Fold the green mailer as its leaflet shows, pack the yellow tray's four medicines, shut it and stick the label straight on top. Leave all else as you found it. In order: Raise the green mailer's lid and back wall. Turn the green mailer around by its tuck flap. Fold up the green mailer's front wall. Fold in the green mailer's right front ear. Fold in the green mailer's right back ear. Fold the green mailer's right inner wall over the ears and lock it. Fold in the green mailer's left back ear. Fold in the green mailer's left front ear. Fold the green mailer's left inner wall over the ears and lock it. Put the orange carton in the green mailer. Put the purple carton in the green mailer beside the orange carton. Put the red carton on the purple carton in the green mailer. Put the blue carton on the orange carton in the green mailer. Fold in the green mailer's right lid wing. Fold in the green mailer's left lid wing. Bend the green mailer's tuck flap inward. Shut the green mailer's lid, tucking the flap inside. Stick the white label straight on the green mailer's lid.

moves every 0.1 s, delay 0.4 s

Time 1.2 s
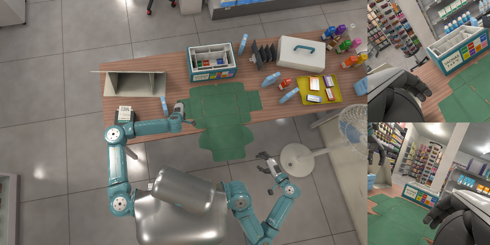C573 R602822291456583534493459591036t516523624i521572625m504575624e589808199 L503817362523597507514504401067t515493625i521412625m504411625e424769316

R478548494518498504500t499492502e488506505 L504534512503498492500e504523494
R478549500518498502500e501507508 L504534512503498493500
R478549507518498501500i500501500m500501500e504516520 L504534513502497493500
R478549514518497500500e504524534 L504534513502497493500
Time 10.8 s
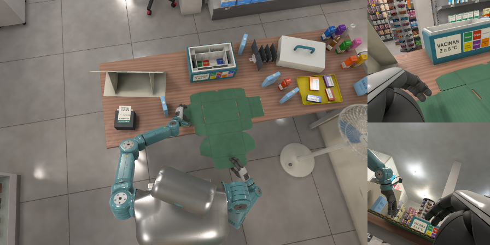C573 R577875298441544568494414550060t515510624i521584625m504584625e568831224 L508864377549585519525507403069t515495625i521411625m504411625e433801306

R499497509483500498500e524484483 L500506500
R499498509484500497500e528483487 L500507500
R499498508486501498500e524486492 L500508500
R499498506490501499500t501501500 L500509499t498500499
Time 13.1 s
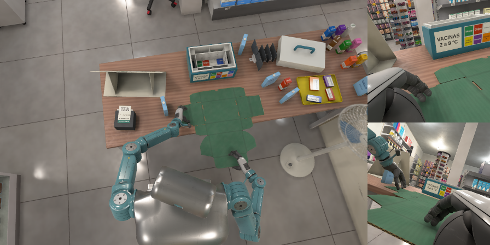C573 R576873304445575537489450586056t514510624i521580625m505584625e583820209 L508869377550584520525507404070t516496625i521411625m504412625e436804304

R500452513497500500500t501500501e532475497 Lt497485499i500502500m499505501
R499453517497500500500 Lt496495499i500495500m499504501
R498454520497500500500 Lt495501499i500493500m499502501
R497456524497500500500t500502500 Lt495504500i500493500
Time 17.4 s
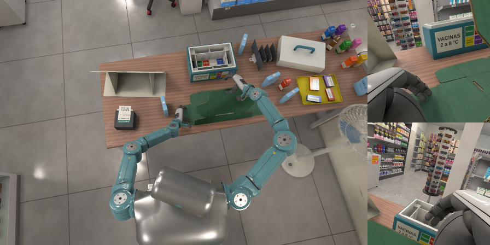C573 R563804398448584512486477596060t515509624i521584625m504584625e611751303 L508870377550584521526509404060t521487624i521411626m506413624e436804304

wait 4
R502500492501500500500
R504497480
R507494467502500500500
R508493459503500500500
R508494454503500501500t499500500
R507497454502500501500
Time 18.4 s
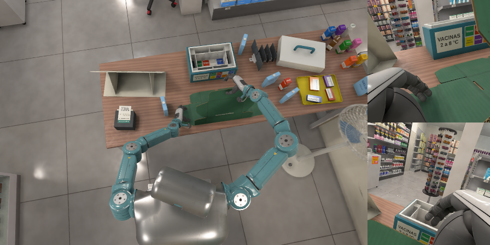C573 R564803395448584513486476596059t515510625i521584625m504584625e612750302 L508870377550584521526509404060t521487624i521411626m506413624e436804304

R507501455502500501500t499500499
R507504457502499500500
R507506462501499500500
R506508467501500500500
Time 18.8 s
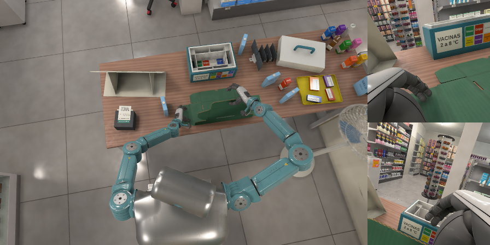C573 R566800377447583517487472595059t515510625i521584625m504584625e622745287 L508870377550584521526509404060t521487624i521411626m506413624e436804304

R506510469501500500500
R506510472501499500500t500500501
R505511476501499500500
R505511478501500500500
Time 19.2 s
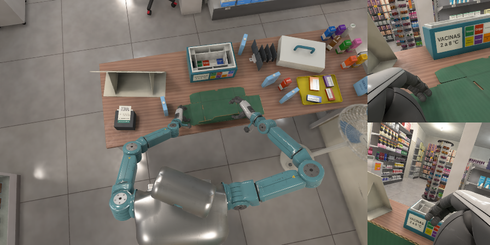C573 R569801359447582520487468594060t515509624i521584625m504584625e629743270 L508870377550584521526509404060t521487624i521411626m506413624e436804304

R505512478501500500500
R505513478501500500500
R505514479
R505515479501500500500
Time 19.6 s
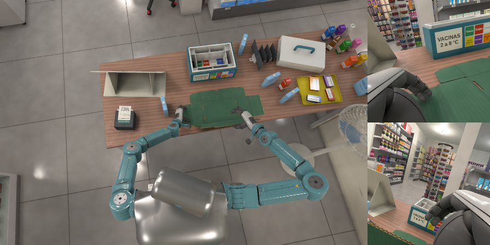C573 R570805347446581522486466593060t514509625i521584625m504584625e632746258 L508870377550584521526509404060t521487624i521411626m506413624e436804304

R505517478
R505520477501500501500
R505522476501500501500
R505520471501500500500e491525460
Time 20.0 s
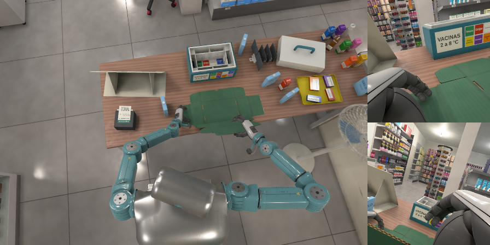C573 R572810337446581524487464592060t515509625i521584625m504584625e633751248 L508870377550584521526509404060t521487624i521411626m506413624e436804304

R506515464501500500500e485519450
R506505461e479512447
R506492462500499501500e475503446
R506487467
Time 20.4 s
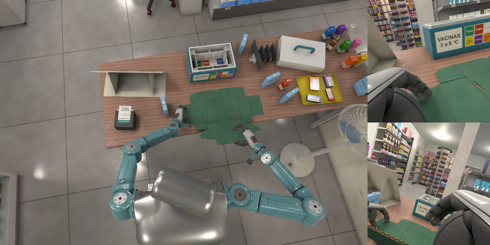C573 R574817326446580527487461591060t515509625i521584625m504584625e632762234 L508870377550584521526509404060t521487624i521411626m506413624e436804304

R504488474
R503493485e486494479
R502497495500500500500e494495492
hold
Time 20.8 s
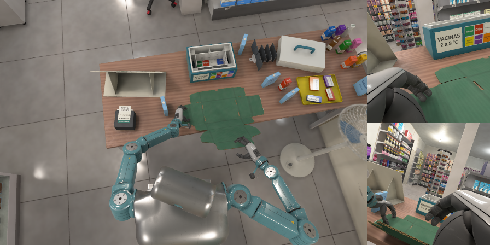C573 R576817309446579528487459591060t515509625i521584625m504584625e623767212 L508870377550584521526509404060t521487624i521411626m506413624e436804304

hold
hold
hold
hold
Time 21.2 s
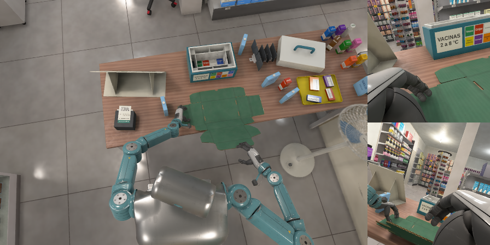C573 R577814303446579528487459591060t515509625i521584625m504584625e617765202 L508870377550584521526509404060t521487624i521411626m506413624e436804304

R501502504
R501502505
hold
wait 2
R505506494496499498500t501503500i500495500m500496501
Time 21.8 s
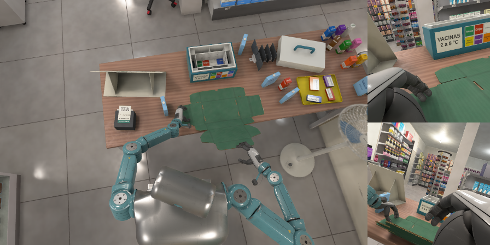C573 R577814304446579528487459590060t515509625i521584625m504584625e617765202 L508870377550584521526509404060t521487624i521411626m506413624e436804304

R511513485492498495500m500495501
R516520477488497493500t500503499i500495500
R519524472486496491500t500504500i500495500m500495500
R520527471484496490500t500504500i500495500m500494500
R521529472484496490500t500504500i500495500m500494500
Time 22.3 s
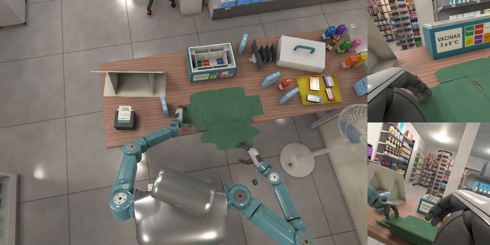C573 R578815303446580526486461591058t515510625i521583625m504584625e617764203 L508870377550584521526509404060t521487624i521411626m506413624e436804304

R520532473484496490500t500504500i500495500m500494500
R520536475485496489500t500504500i500495500m500494500
R519541480486495488500t500504500i500495500m500494500
R517544485487495488500t500505500i500495500m500494500
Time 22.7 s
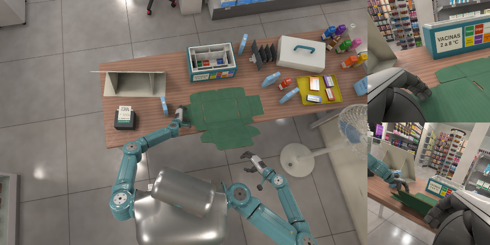C573 R585825290456590507478482596047t515514625i521576625m504577626e616754202 L508870377550584521526509404060t521487624i521411626m506413624e436804304

R514546494491496488500t500505500i500495500m500494500
R510546502496496489500t500505500i500495500m500494500
R504536508501497492500t500505500i500495500m500494500e519500568
R499523511504498496500t500505500i500495500m500494500e511500558
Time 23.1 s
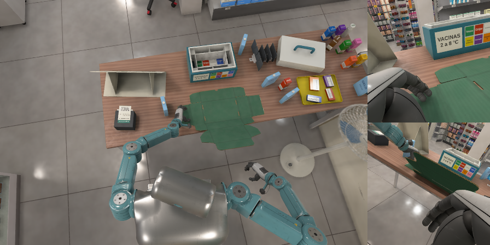C573 R594840278471594484471507596036t515519625i521570625m505569626e621747211 L508870377550584521526509404060t521487624i521411626m506413624e436804304

R496517510505499498500t500505500i500495500m500494500
R498515510505500498500t500506500i500495500m500494500
R498515511505500498500t500506500i500495500m500494500
R497515513506499498500t500506500i500494500m500494500
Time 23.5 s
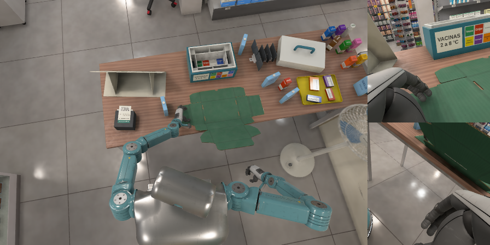C573 R599858277486596476468518593023t515525625i521564625m505562626e631746236 L508870377550584521526509404060t521487624i521411626m506413624e436804304

R493516519511499499500t500506500i500494500
R489516524516500500500t500506500i500494500
R487513525519501501500t500506499m500499499
R486509524519501502500t499506499
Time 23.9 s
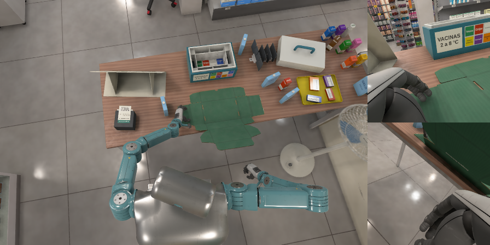C573 R597865281488598484468512594010t516531625i521558626m505554626e633750248 L508870377550584521526509404060t521487624i521411626m506413624e436804304

R486506522518502503500t500501499i500498499
R486504520518502503500t501510496i499491496m500497498
R486502519519502502500t503523490i498483492m500492496
R486501518518503502500t503525489i498483492m500492496
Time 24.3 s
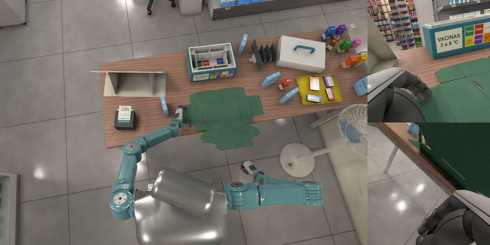C573 R593871291489599505467492594000t516538625i521552626m505550626e634761253 L508870377550584521526509404060t521487624i521411626m506413624e436804304

R487500517518504503500t502516494i498488495m500496498
R487499516518504503500t501506498i498495498m500499500
R487498515518503503500t500498500i499499500m500502501
R486497515518504503500
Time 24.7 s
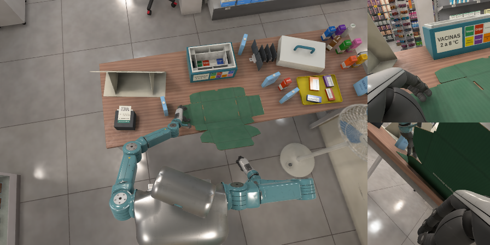C573 R587872300486594532470465589000t515542623i521549625m504548624e633772258 L508870377550584521526509404060t521487624i521411626m506413624e436804304

R486496514518504504500i500499499
R486495513518504504500e485529509
R487495513518505504500
R487495512518505503500
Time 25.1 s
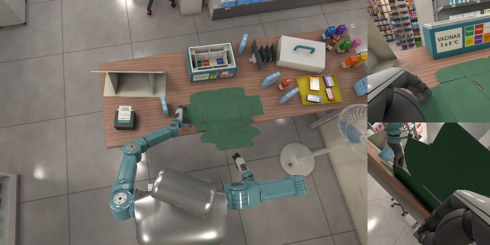C573 R581871308485581556477442578000t514542623i522550626m504548624e629784261 L508870377550584521526509404060t521487624i521411626m506413624e436804304

R487494511517505503500
R486493511517506504500t501502499
R486493511517506504500
R487494510517505504500
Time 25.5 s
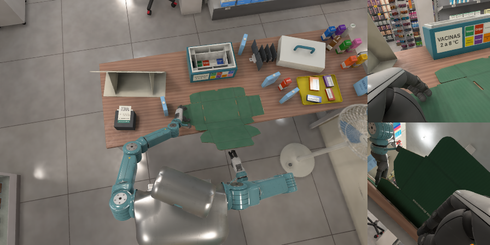C573 R575868314485562577485422560000t514539623i521548625m504549625e623797264 L508870377550584521526509404060t521487624i521411626m506413624e436804304

R490495508514504503500e482521496
R492496508510503502500e487516493
R495498513505502501500e493509495
R496500519
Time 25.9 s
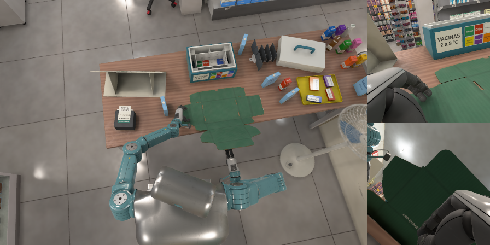C573 R569864318489539591493408539000t514539623i521548625m504549625e615808266 L508870377550584521526509404060t521487624i521411626m506413624e436804304

R496500527
R495500533
R495500535
R496499534
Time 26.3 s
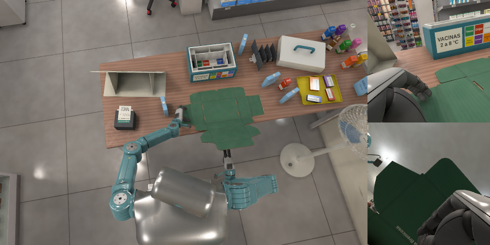C573 R566861322493524597498403524000t514539623i521548625m504549625e609815264 L508870377550584521526509404060t521487624i521411626m506413624e436804304

R496498533498500500500
R496495532497500500500
R496489529493500500500e507488513
R497484525490500499500e514481511
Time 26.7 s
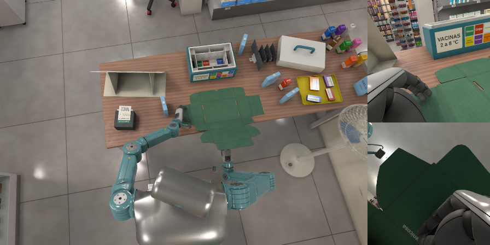C573 R564861334493524597498403524000t514539623i521548625m504549625e607816268 L508870377550584521526509404060t521487624i521411626m506413624e436804304

R497484524488500499500e516480508
R497486525487500499500e514481508
R496488526486500499500
R496491528486500499500
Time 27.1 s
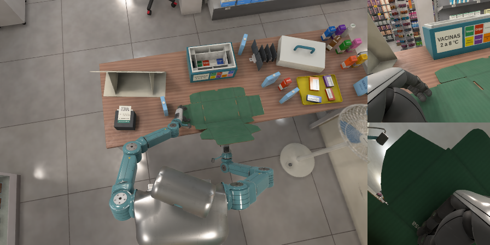C573 R562858347493528596498404528000t514539623i521548625m504549625e607814273 L508870377550584521526509404060t521487624i521411626m506413624e436804304

R496494529485499499500
R496498529485499499500
R496502529485500498500
R496504528485500498500i501503501
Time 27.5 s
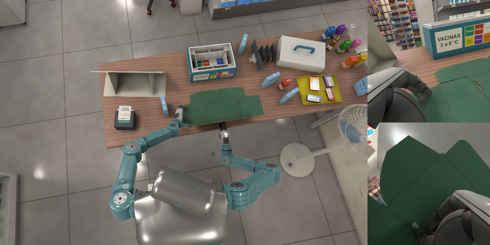C573 R561852357494546589497411546000t514538623i521548625m504548624e613806277 L508870377550584521526509404060t521487624i521411626m506413624e436804304

R497505524487500499500t501502499
R498505518491500500500
R499504510495500500500
hold
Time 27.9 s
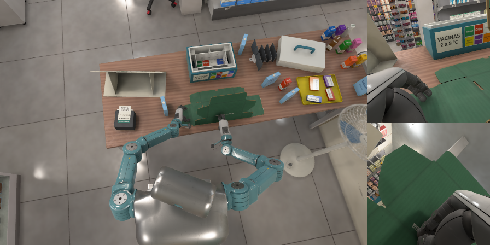C573 R559851368494564577495423564000t514538623i521547624m504549625e614801281 L508870377550584521526509404060t521487624i521411626m506413624e436804304

hold
R500502503
R500505507497500500500
R500508512494500500500
